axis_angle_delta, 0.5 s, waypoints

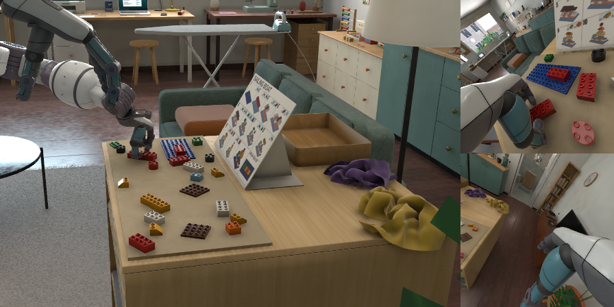R 632 -366 485, -1 0 -100, 100 0 -1, 119, tips 21 -14 152, 30 130 154, 6 130 155. L 591 592 22, -1 1 -100, -27 -96 -1, 23, tips 24 -28 133, 25 -88 135, 9 -55 93. Base. Camera 909 -1314 736, -1 94 -35, 100 2 2

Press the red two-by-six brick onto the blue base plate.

right position: 0.0 0.0 -0.1; thumb: 0.0 0.0 0.0
left position: 0.0 -0.1 -0.1; rotation: 0.28 -0.96 -0.10 0.1; gripper: 1.2; thumb: 0.0 -0.9 0.0; index: 0.1 0.8 0.0; middle: 0.0 0.0 0.0
base: 0.0 0.0 0.0
